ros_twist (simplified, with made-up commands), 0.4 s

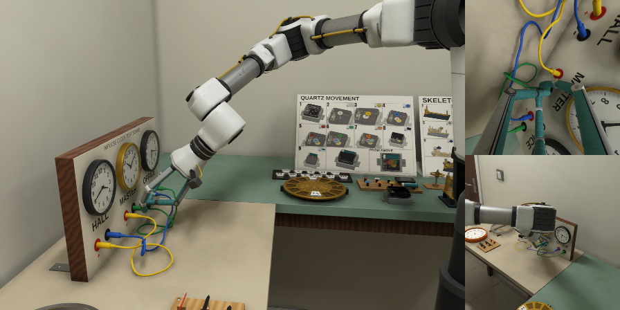R 646 -282 59, 69 -7 -72, 72 -8 69, 8, tips 0 13 191, 7 -5 195, -8 -6 195. Camera 405 567 433, 3 -96 -27, -100 -3 0

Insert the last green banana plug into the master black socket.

twist: {linear: {x: -0.043, y: 0.005, z: -0.015}, angular: {x: 0.00, y: 0.00, z: 0.00}}
gripper: {position: 0.006}
thumb: {thumb_x: 0.000, thumb_y: 0.000, thumb_z: 0.000}
index: {index_x: 0.000, index_y: 0.000, index_z: 0.000}
middle: {middle_x: 0.000, middle_y: 0.000, middle_z: 0.000}
